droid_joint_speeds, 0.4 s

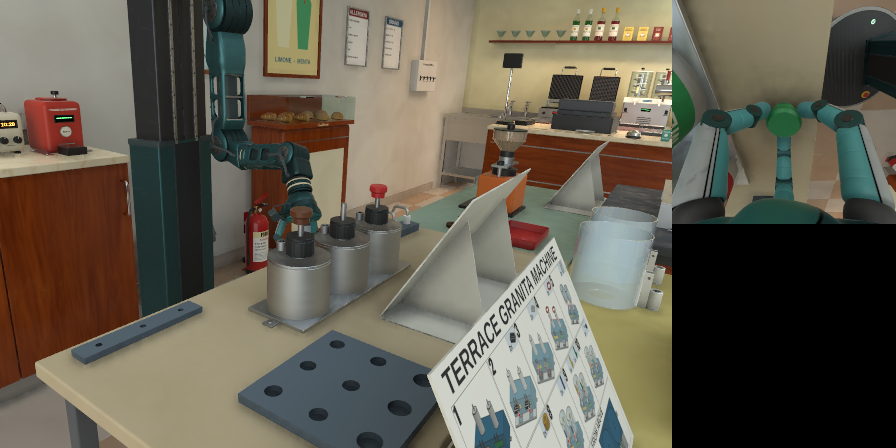R joints 21 -6 105 -18 -62 -152, 375 -142 823, 0 0 -100, -70 71 0, 37, tips 0 -27 152, 23 13 152, -24 14 152. Torso joints 759. Base. Camera 855 -1142 1246, -35 89 -29, 93 38 5

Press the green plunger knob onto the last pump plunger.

[0.00, 0.00, 0.10, 0.01, -0.10, -0.03, 0.86, 0.000, 0.011, -0.004, -0.016, -0.008, -0.005, 0.013, -0.007, -0.005, 0.000, 0.000, 0.000, 0.000]
